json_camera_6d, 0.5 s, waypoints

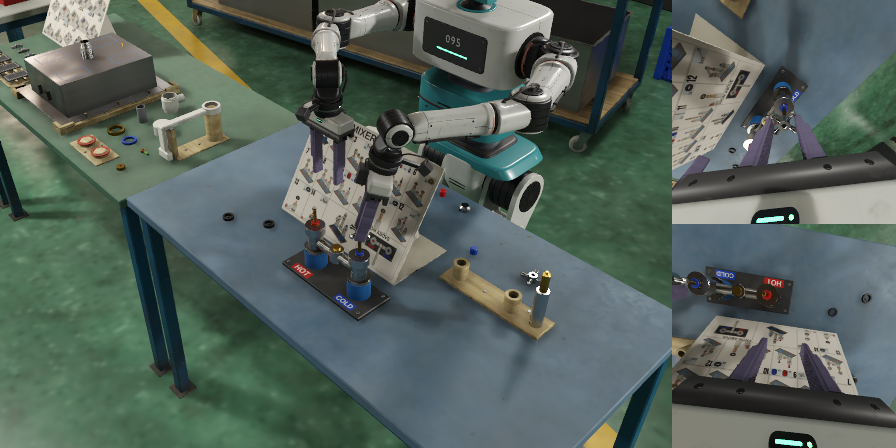R -19 -122 1742, 0 80 61, -68 -45 59, 62. L 55 11 1584, -24 76 60, -5 61 -79, 39. Base. Camera 1168, 0 -79 -61
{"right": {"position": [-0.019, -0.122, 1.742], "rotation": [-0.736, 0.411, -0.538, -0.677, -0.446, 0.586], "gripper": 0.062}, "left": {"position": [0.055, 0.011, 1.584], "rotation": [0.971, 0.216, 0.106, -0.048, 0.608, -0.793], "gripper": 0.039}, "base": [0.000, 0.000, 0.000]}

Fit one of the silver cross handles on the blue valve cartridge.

{"right": {"position": [-0.019, -0.122, 1.742], "rotation": [-0.736, 0.411, -0.538, -0.677, -0.445, 0.586], "gripper": 0.062}, "left": {"position": [0.056, 0.013, 1.584], "rotation": [0.970, 0.216, 0.109, -0.046, 0.607, -0.793], "gripper": 0.026}, "base": [0.000, 0.000, 0.000]}
